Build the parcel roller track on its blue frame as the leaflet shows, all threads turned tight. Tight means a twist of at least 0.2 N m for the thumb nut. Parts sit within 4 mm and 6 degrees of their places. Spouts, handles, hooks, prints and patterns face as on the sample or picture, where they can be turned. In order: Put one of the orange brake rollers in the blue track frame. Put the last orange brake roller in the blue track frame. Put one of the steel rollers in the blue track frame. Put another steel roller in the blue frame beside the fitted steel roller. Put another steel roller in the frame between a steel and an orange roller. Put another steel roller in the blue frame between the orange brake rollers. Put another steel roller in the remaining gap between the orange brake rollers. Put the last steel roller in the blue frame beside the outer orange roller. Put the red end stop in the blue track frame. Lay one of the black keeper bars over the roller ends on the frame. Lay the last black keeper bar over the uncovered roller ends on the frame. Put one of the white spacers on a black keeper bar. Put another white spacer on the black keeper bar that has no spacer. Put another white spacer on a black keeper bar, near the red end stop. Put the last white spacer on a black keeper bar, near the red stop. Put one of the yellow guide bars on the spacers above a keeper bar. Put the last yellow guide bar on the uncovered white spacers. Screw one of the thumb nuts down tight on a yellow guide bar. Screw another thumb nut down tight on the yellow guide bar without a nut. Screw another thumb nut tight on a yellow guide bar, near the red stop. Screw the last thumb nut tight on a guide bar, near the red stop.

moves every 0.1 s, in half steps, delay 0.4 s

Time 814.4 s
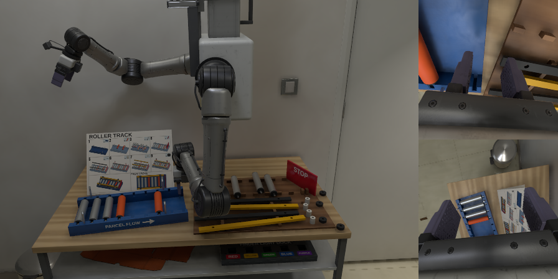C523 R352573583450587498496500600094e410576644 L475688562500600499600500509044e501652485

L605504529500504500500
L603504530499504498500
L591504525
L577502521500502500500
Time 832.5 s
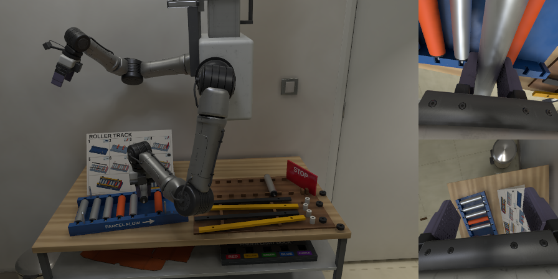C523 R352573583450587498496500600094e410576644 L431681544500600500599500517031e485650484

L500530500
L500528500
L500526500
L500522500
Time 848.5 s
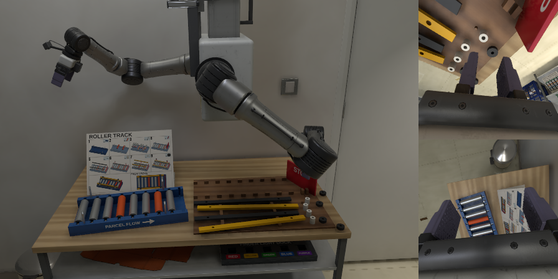C523 R352573583450587498496500600094e410576644 L600673560500600500588500547031e578614482

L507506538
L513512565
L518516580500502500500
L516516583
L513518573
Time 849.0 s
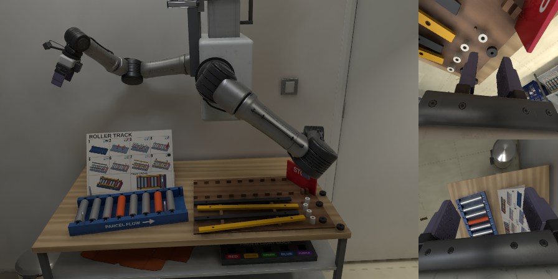C523 R352573583450587498496500600094e410576644 L601673561500600500588500547031e579614483

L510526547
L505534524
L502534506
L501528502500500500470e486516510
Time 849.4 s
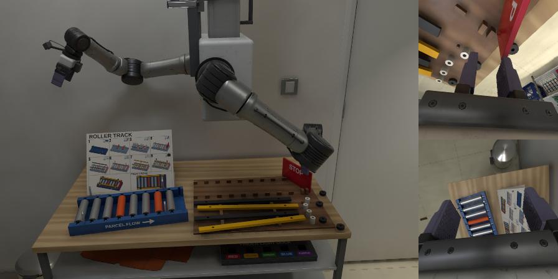C523 R352573583450587498496500600094e410576644 L604676577500600500589500546031e581616500

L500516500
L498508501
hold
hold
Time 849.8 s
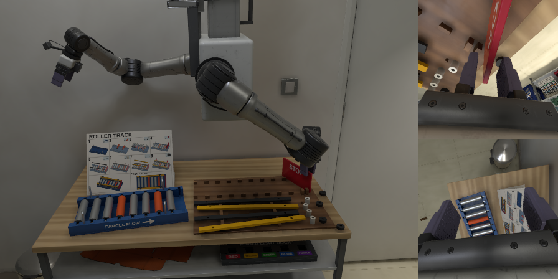C523 R352573583450587498496500600094e410576644 L605683584500600500589500546031e580618508

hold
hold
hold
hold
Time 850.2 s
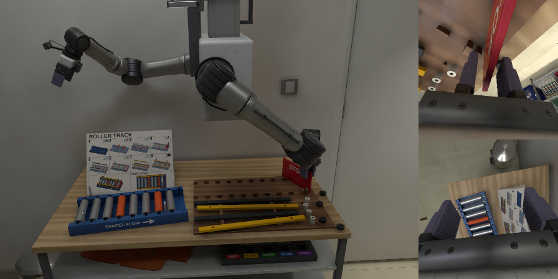C523 R352573583450587498496500600094e410576644 L605685584500600500589500546031e579619509

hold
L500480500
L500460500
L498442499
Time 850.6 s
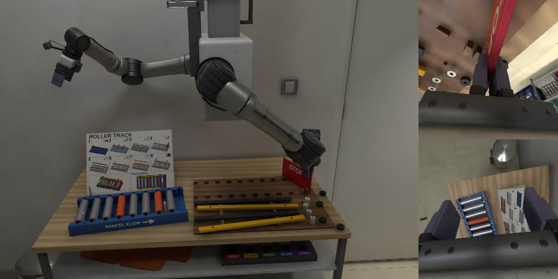C523 R352573583450587498496500600094e410576644 L605685584500600500589500546008e579619509

L488436495
L462450491500504500500
L435474484501506502500
L410492477501506502500
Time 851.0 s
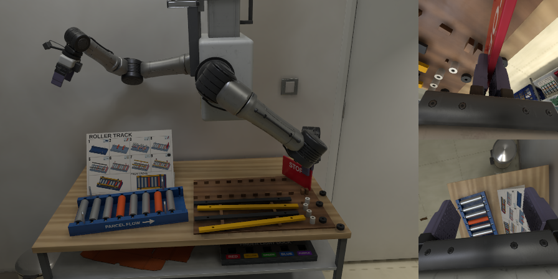C523 R352573583450587498496500600094e410576644 L605681584500600500589500547007e580618508

L398496474501506502500e473530460
L396498473501506502500e468534464
L394500473500506500500
L394498473500506500500
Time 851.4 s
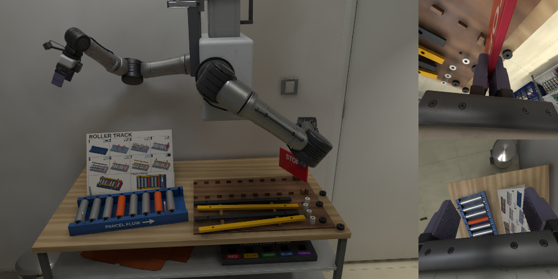C523 R352573583450587498496500600094e410576644 L597671582500600500590500544007e581616502

L394498473501506502500
L394498473501508502500
L393500471501508502500e458536483
L394500473501506502500e455538488
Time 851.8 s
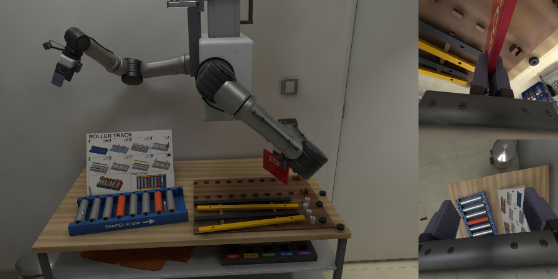C523 R352573583450587498496500600094e410576644 L575670576500600500592500540007e575622494

L394498473500506500500e453536491
L394498473500506500500e453536495
L394498473501506502500e449536496
L394498473501506502500
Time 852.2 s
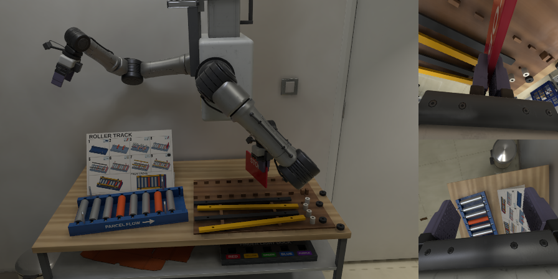C523 R352573583450587498496500600094e410576644 L552670570500600500594500535007e568629490

L394498473500506500500
L394498473498506501500
L394498473501506502500
L394498473501506502500
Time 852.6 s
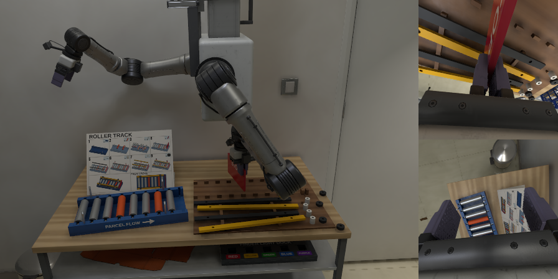C523 R352573583450587498496500600094e410576644 L529670564500600500595500530007e557637488

L393498471501506502500
L394498473500506500500
L394498473500506500500e442520517
L401496477501506502500e495510560
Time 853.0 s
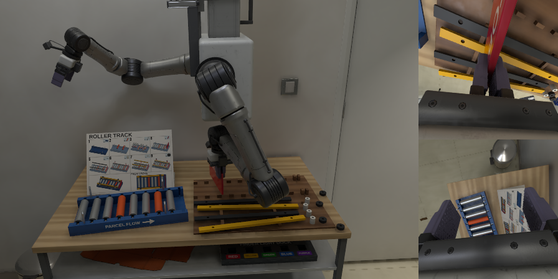C523 R352573583450587498496500600094e410576644 L505669558500600500597500526007e544645489

L417498479501506502500e530502595
L445500485e528500581
L468500491e513498550
L486500494e507498523
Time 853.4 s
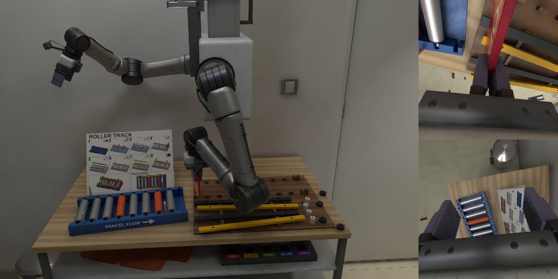C523 R352573583450587498496500600094e410576644 L482669552500600500598500521007e529650491

L496500499e503498510
Le501500504
hold
L500500500500502500500
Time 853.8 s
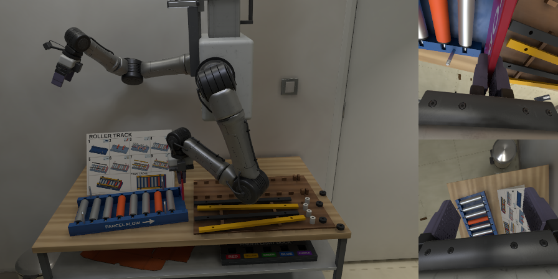C523 R352573583450587498496500600094e410576644 L469669548500600500598500518007e533651507

hold
L502502499
L502514499502500499500
L502528499
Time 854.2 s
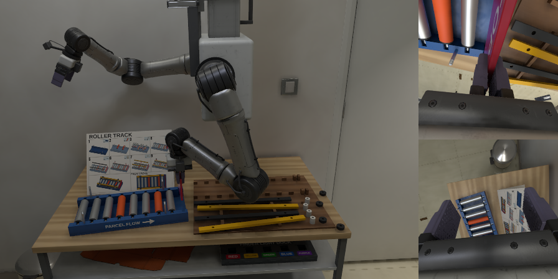C523 R352573583450587498496500600094e410576644 L468669548499600500598501518007e534651508

L500534500
L501532502
L501524502
L500518500
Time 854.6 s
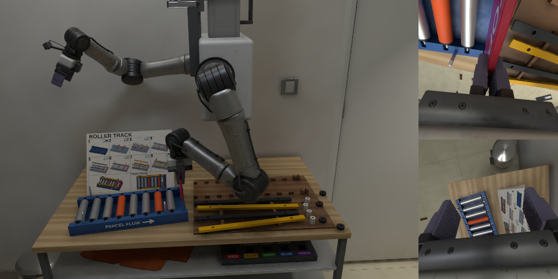C523 R352573583450587498496500600094e410576644 L468670548500600500599500517007e534650507

L501512498
hold
hold
L500494500
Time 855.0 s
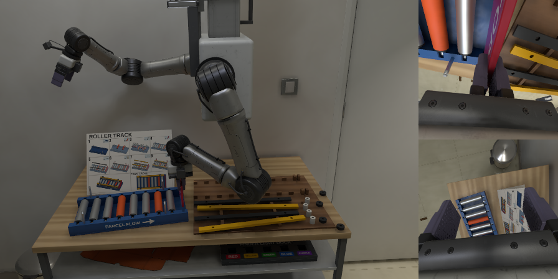C523 R352573583450587498496500600094e410576644 L468677548500600501599500517007e535650505

L500486500
L501490498
L501500496
L501510496
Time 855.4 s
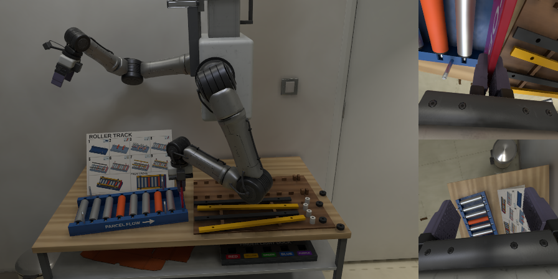C523 R352573583450587498496500600094e410576644 L468678548499600504599500517007e536650504

L499514498
L500512500
hold
hold
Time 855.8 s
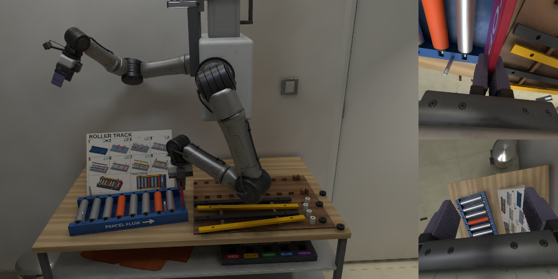C523 R352573583450587498496500600094e410576644 L468676548500600500599500517007e535650505

L502496499
L502486499
L501490498
L498500494
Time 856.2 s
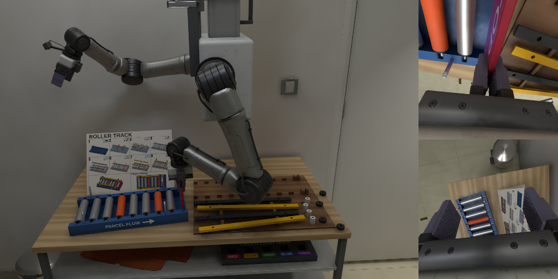C523 R352573583450587498496500600094e410576644 L468678547499600503599500517007e536650504

L501510496
L502514499
L502512499
hold
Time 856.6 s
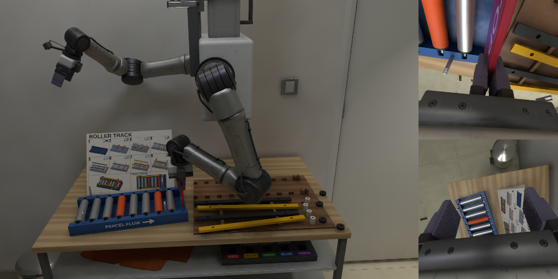C523 R352573583450587498496500600094e410576644 L469676547500600500599500517007e535650504

hold
L500498500
L500490500e496502514
L498488501
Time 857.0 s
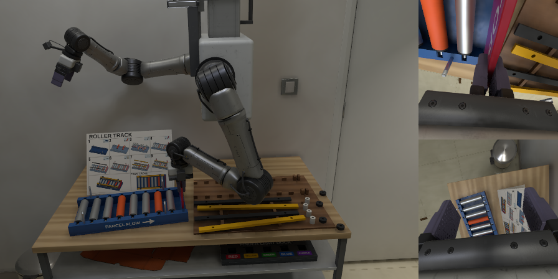C523 R352573583450587498496500600094e410576644 L469678547499600503598500517007e536649503

L497490503
L497498503
L497508503
L498514501
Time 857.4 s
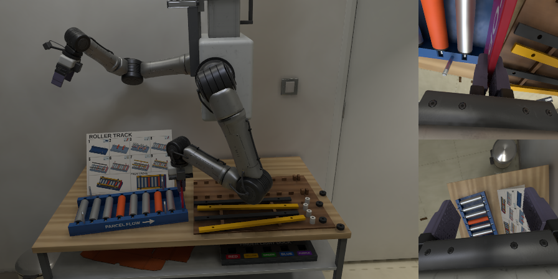C523 R352573583450587498496500600094e410576644 L469677547500600502599500517007e536650504

L500512500
L502510499
hold
hold
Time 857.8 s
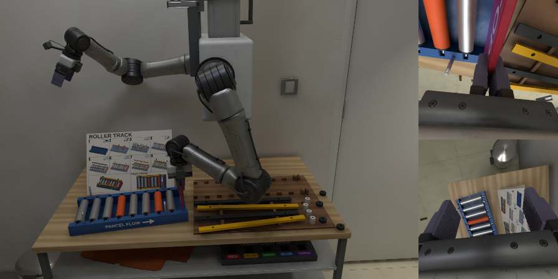C523 R352573583450587498496500600094e410576644 L468677547500600500599500517007e535650505

L500490500
L501472502
L499458504
L501456504498500499500e500498535
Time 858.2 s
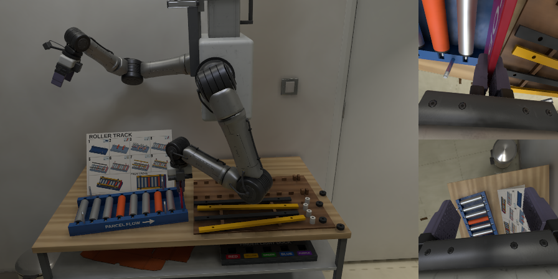C523 R352573583450587498496500600094e410576644 L468678547499600503599500517007e536650504

L503474503496500499500e509496537
L504494507e507496523
L501502502498500501500e503498510
hold
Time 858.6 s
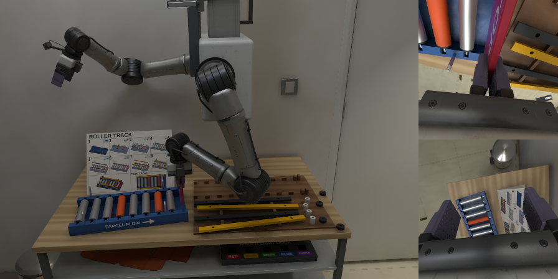C523 R352573583450587498496500600094e410576644 L468673548500600500599500517007e534650506

hold
hold
hold
L500514500504498499500
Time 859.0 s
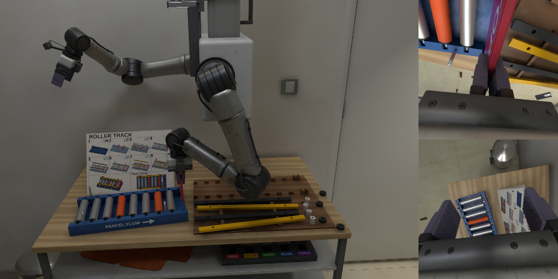C523 R352573583450587498496500600094e410576644 L468670548500600497598500517007e536650512

L501528502
L502534499502500501500
L502530499
L500524500
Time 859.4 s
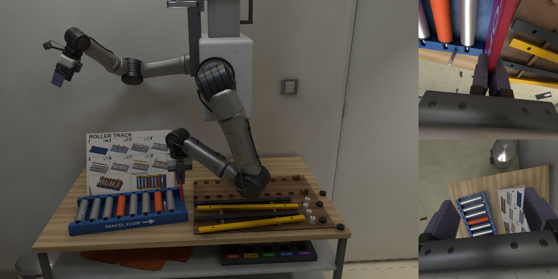C523 R352573583450587498496500600094e410576644 L468670548500600497598500517007e536650512

L500518500502500499500
L500514500
L502510499
hold
